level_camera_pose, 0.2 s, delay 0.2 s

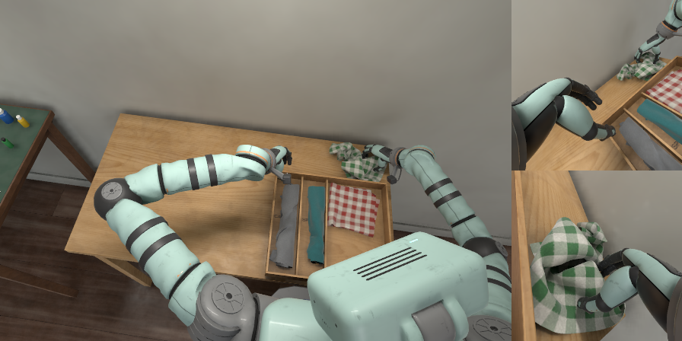R 427 969 552, -5 100 7, -53 -8 84, 44, tips 13 11 105, 18 67 105, 3 67 105. L 109 806 431, 33 94 -10, -31 1 -95, 40, tips 13 -13 105, 18 -65 105, 3 -66 105. Base. Camera 985, 3 88 47, 100 -3 0
R607742388495600507447492584044t500500500i500500500m500500500 L527702358533594490469501405040t500500500i500500500m500500500 B500500500

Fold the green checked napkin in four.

R607742388495600507447492584030t500505500i500492500m500492500
